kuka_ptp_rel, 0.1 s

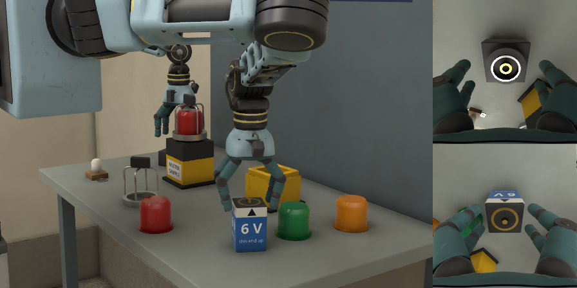R joints 102 59 -125 130 -101 67 96, 350 -202 90, 0 0 -100, -91 41 0, 66, tips 19 -41 131, 19 41 131, -19 41 131, -19 -42 131. L joints 84 59 -101 81 -91 73 -39, 516 373 85, 0 0 -100, 48 -88 0, 98, tips 19 57 131, 19 -57 131, -19 -57 131, -19 58 131. Torso joints 779. Base. Camera -269 -1104 453, 51 83 -23, 85 -52 0

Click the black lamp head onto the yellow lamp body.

R: PTP_REL {A1 -0.29, A2 0.08, A3 0.32, A4 -0.01, A5 -0.07, A6 0.16, A7 -0.03}
R: GRIP(66.5)
L: GRIP(98.8)
